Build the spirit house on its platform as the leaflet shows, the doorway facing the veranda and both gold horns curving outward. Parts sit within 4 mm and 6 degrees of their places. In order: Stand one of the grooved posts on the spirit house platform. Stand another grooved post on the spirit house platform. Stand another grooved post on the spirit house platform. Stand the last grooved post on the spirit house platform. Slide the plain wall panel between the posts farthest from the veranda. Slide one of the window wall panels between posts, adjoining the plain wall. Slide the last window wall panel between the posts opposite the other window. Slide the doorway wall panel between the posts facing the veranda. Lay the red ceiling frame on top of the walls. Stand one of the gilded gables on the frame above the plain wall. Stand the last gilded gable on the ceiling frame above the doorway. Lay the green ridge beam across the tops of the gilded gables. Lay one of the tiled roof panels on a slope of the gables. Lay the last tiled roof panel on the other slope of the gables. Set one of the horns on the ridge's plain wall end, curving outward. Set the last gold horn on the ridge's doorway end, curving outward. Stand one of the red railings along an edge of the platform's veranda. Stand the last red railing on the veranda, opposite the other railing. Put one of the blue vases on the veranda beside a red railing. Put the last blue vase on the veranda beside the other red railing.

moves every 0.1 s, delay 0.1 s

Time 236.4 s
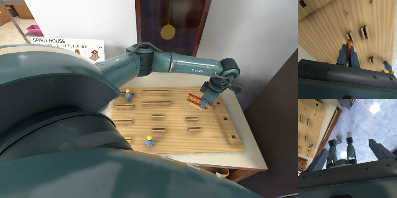C549 R596550259500600500566500425110e613506186 L562631353490599507443500418007e494566346 E549549

B498503521
B497505536
B496507550
B495509561
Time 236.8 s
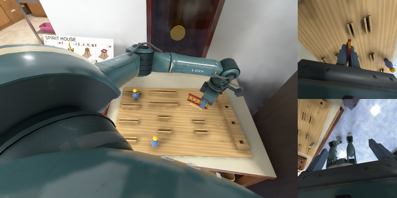C549 R596550259500600500566500425110e613506187 L562631353490599507443500418007e494566346 E549549

B494510569
B494511574
B494511575
B494510573
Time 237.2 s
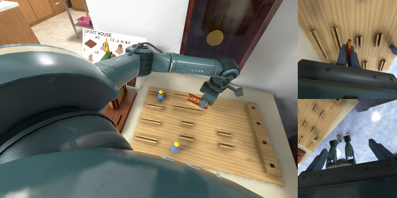C549 R596550259500600500566500425110e613506186 L562631353490599507443500418007e494566346 E549549

B494509568
B495508560
B496507549
B497505535
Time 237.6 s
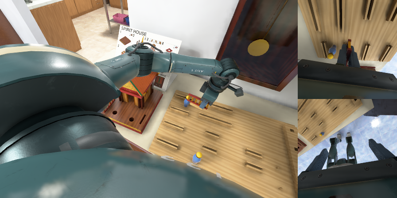C549 R597550259500600500566500425110e613506186 L562631353490599507443500418007e494566346 E549549

B498503520
hold
hold
hold
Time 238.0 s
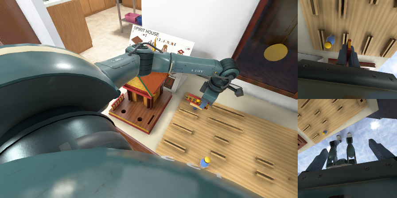C549 R596550259500600500566500425110e613506187 L562631353490599507443500418007e494566346 E549549

hold
hold
L499487500
L498472500500501500500
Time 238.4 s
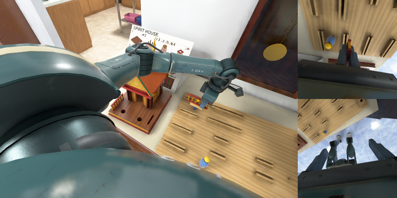C549 R596550259500600500566500425110e613506186 L562630353490599507443500418007e494565347 E549549

L496459499500508500500
L492457498500515500500
L486459498500519500500
L481464498500521501500
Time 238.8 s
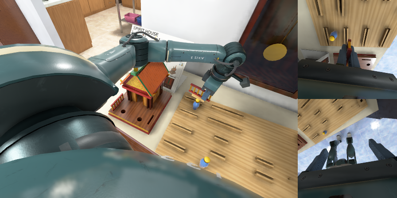C549 R596550259500600500566500425110e613506186 L559612353492599509429501429007e488557351 E549549

L475473497500521501500
L470482496499521501500
L464493494499522500500
L459502493500524500500
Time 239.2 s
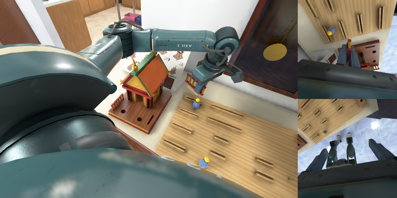C549 R596550259500600500566500425110e613506186 L546604351495599511411501455007e475553354 E549549

L454513493500526501500
L453521493500529501500
L454530493500531501500
L455536493500532500500
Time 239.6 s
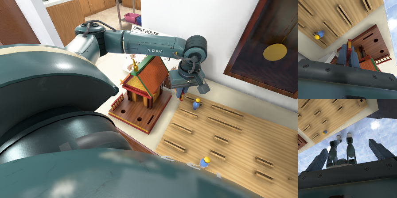C549 R596550259500600500566500425110e613506186 L527612348499599513400500494007e454553353 E549549

L457541493500532500500
L460543494500531500500
L464541494500528501500
L468537495500523501500
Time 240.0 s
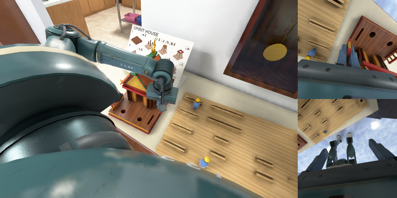C549 R596550259500600500566500425110e613506186 L510629345505599511407500538007e437553348 E549549

L473532496500513500500
L478527497500505500500
L486522498
L493519499
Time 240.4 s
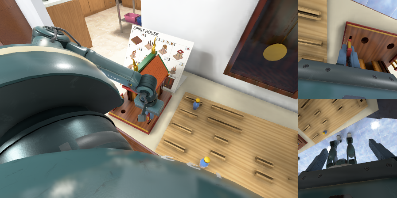C549 R596550259500600500566500425110e613506186 L501641343506599511413500549007e432553345 E549549

L498512499
hold
hold
hold
L499500500
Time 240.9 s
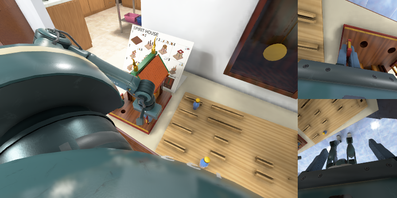C549 R596550259500600500566500425110e613506186 L501644343506599511413500549007e432554345 E549549

L498503500
L497505500499499500500
L498505500
L499505500
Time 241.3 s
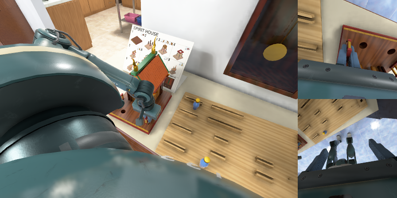C549 R596550259500600500566500425110e613506186 L500645343505599510412500548007e432554345 E549549

L500506500
L500506500
L500506499
L500506499
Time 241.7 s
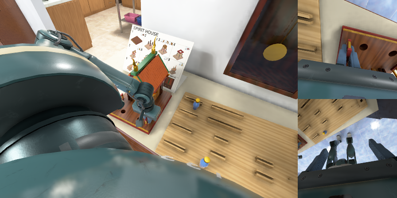C549 R596550259500600500566500425110e613506187 L500648343506599510412500548007e433555346 E549549

L500507500
L500506500
L500506500
L500506500
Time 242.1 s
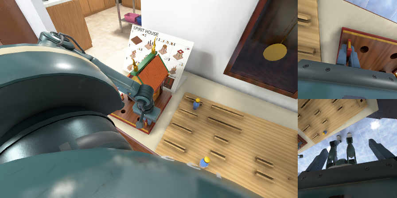C549 R596550259500600500566500425110e613506187 L500650343506599510412500548007e434557346 E549549

hold
hold
L500501500500500500515
hold
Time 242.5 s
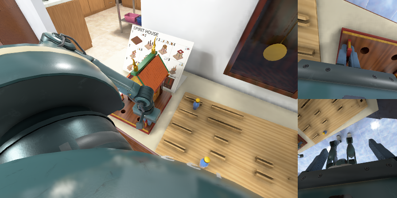C549 R596550259500600500566500425110e613506187 L500651343505599510412500548010e434557346 E549549

hold
hold
L500498500
L499491499
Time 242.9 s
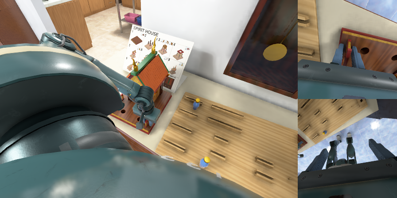C549 R596550259500600500566500425110e613506186 L500651343505599510412500548022e434557346 E549549

L499482499
L499477498
L499476498500501500530
L502480496500502500500
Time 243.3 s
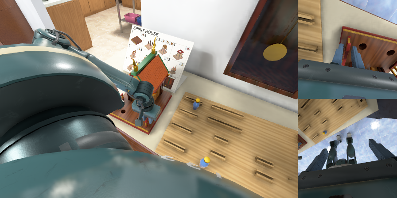C549 R596550259500600500566500425110e613506187 L499643342506599510412500548024e431553345 E549549

L506484494500504500500
L511484489500507500500
L515482485500510500500
L520478481500512500500
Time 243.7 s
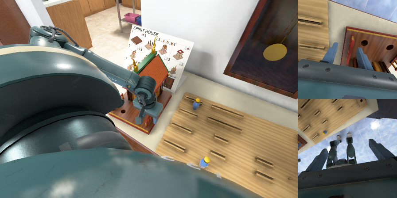C549 R596550259500600500566500425110e613506186 L503635338507599509417500556052e432553345 E549549

L522477479500513500500e517502508
L521477480500513500500
L518481483500512500500
L511488490500507500500
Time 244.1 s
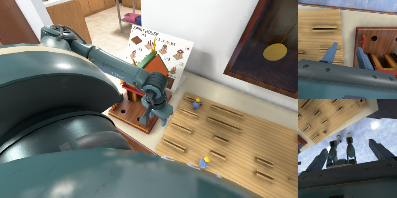C549 R596549259500600500566500425110e613506187 L512626330508599508429500571052e439553349 E549549

hold
L500500499
hold
B500499499
B501497489
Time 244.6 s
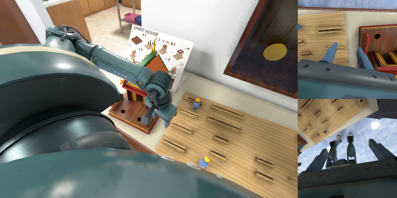C549 R596549259500600500566500425110e613506186 L513625329509599508431500572052e440554349 E549549

B502492472
B504486454
B505481442
B505480437
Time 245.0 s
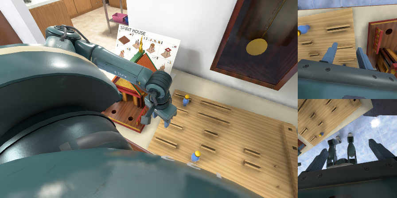C549 R596549259500600500566500424110e613506186 L513625329509599508431500572052e440554349 E549549

B504481440
B503485451
B502490468
L499500501 B501496486
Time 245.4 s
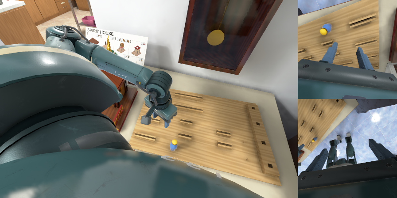C548 R596550259500600500566500425110e613506187 L513625329508599508431500572052e439554349 E549549

hold
hold
hold
hold
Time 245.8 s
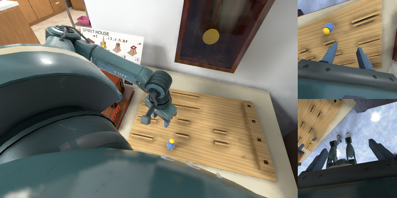C549 R596549259500600500566500425110e613506186 L513625329509599508431500572052e440554349 E549549

hold
hold
L501499498500501500500
L505496490500504500500
L511493481500508500500
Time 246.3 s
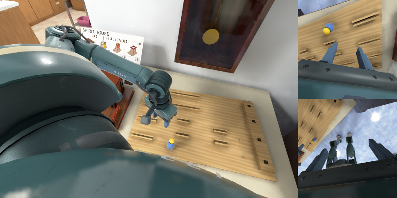C549 R596549259500600500566500425110e613506186 L513625328509599508431500573052e441554349 E549549

L515494475500510500500
L515498474500511500500
L513505478500510500500
L511511484500509500500
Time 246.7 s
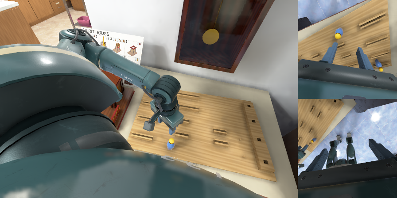C549 R596549259500600500566500425110e613506187 L519623318510599507443500582052e450558351 E549549

L509519490500509500500
L507523494500509499500
L505523497500506500500
L503519499500503500500
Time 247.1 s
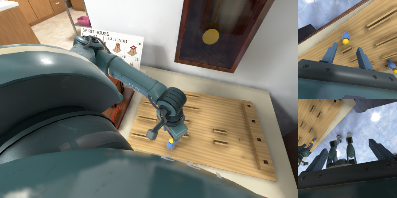C549 R596549259500600500566500425110e613506186 L522631314511599505453500588052e455563351 E549549

L501512500
hold
hold
hold
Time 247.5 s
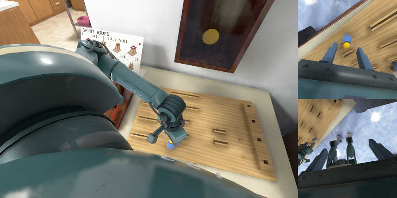C549 R596549259500600500566500425110e613506186 L523635314511599505455500589052e455565350 E549549

L501509500
L501520500
L502528500501501500500
L503531501
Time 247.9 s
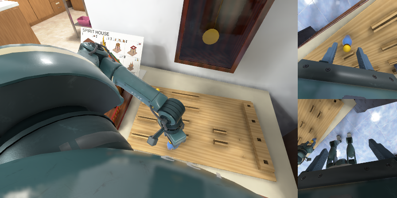C549 R596549259500600500566500425110e613506186 L523642314511599506455500589052e457568349 E549549

L503528501
L502521502500500500460
L502512501500500500460
L500505500500500500460
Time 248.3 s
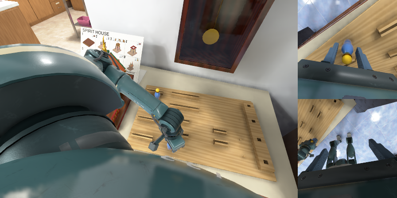C549 R596549259500600500566500425110e613506186 L524651315511599506455499589038e459572348 E549549

L500501500500500500462
hold
hold
L500495500
L500488500
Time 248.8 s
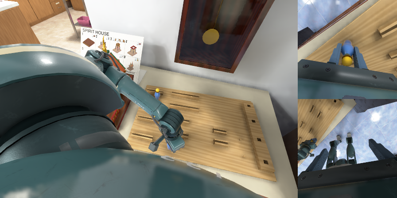C549 R596549259500600500566500425110e613506187 L524652315510599506455499589031e459572348 E549549

L500480500
L500475501
L500470500
L500467500
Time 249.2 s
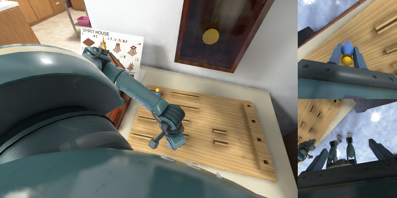C549 R596549259500600500566500425110e613506186 L524643315511599506455499589031e457567350 E549549

L500469500
L500473500
L500484500
hold
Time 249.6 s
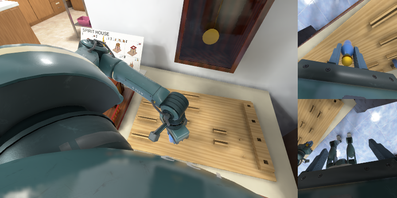C549 R596549259500600500566500425110e613506186 L524631315511599506455499589031e456563351 E549549

hold
hold
B500501504
B499502514
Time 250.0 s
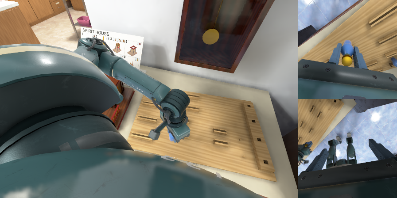C549 R596549259500600500566500425110e613506187 L524630315510599506455499589031e456563351 E549549

B499505528
B498507543
L499500501499500499500 B498509556
B497511566
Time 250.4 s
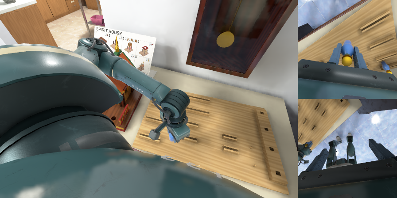C549 R596550259500600500566500425110e613506186 L524630315511599506455500589031e456563351 E549549

B497512572
B496512575
B496512575
B497512572
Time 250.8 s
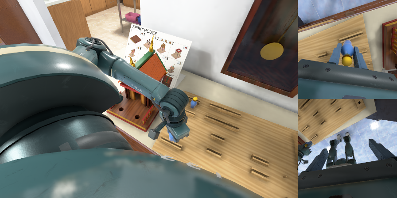C549 R596550259500600500566500425110e613506187 L524630315511599505455500589031e456563351 E549549

B497510565
B498509555
B498507543
B499505529
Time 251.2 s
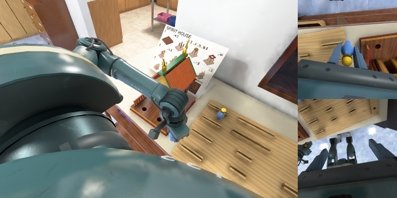C549 R596549259500600500566500425110e613506187 L524630315511599505455500589031e456563351 E549549

B499502514
hold
hold
hold
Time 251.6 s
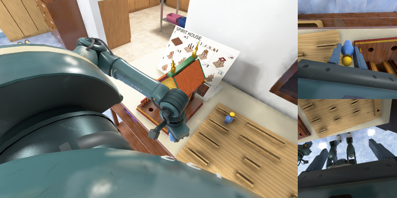C549 R596549259500600500566500425110e613506187 L524630315511599505455500589031e456563351 E549549

L500500500
hold
hold
L495502512500496500500
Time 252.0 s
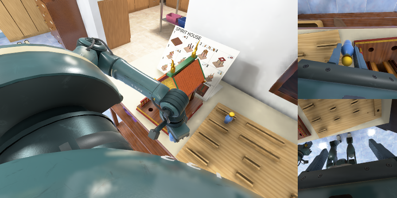C549 R596549259500600500566500425110e613506187 L524630315511599505455500589031e456563351 E549549

L490505525500493500500
L484507537500489500500
L481508544500487500500
L479509551500485500500
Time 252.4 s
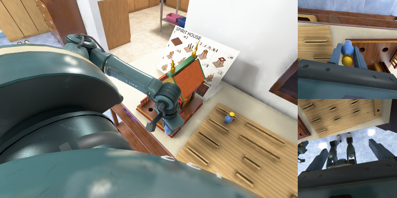C549 R596549259500600500566500425110e613506186 L518633328510599507443500582031e445559350 E549549

L477510555500484500500
L477510554501484500500
L479509549501485500500
L482508542500487500500
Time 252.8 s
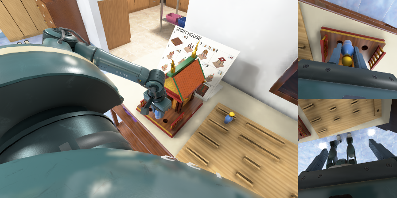C549 R596549259500600500566500425110e613506186 L509637350508599509426500567031e436554347 E549549

L485507536500489500500
L488505529501491500500
L490505522501493500500
L494508512500496500500
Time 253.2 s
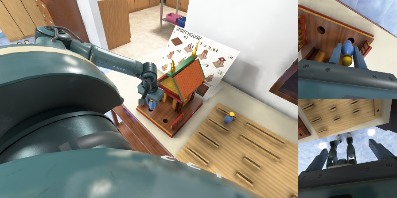C549 R596549259500600500566500425110e613506186 L504640363507599510417500556031e434553346 E549549

L498511506
L500508502
L500503500
hold
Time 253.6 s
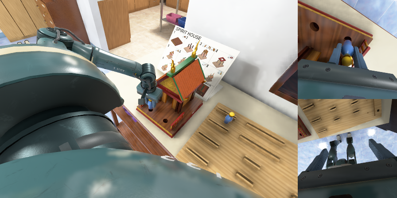C549 R596549259500600500566500425110e613506186 L503643364507599510417500555031e434554346 E549549

hold
hold
L500502500
L500505499
L500506499
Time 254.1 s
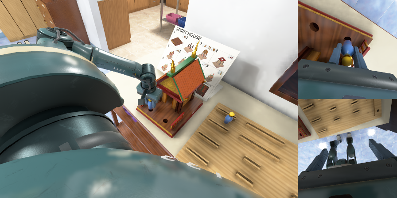C549 R596549259500600500566500425110e613506187 L503643364507599510417500555031e435554347 E549549

L500506499
L500506500
L500506500
L500506500
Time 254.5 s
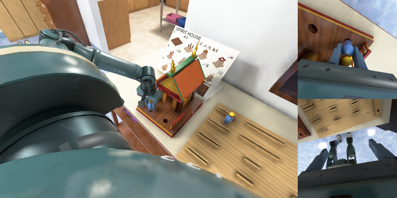C549 R596549259500600500566500425110e613506186 L503646364507599510417500555031e435555347 E549549

L500506500
L500506500
L500506500
L500506500
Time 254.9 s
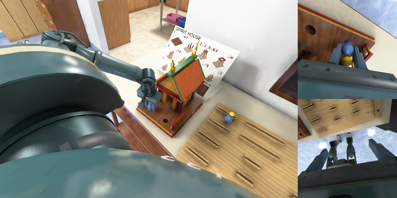C549 R596549259500600500566500425110e613506187 L503649364507599510417500556031e436557347 E549549

L500506500
L500505500
L500505500
L500504500
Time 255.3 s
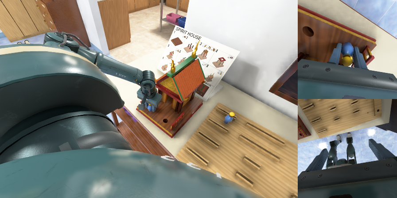C549 R596549259500600500566500425110e613506186 L503651364507599510417500556031e437558347 E549549

hold
hold
L500500500
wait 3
L500501500500500500515
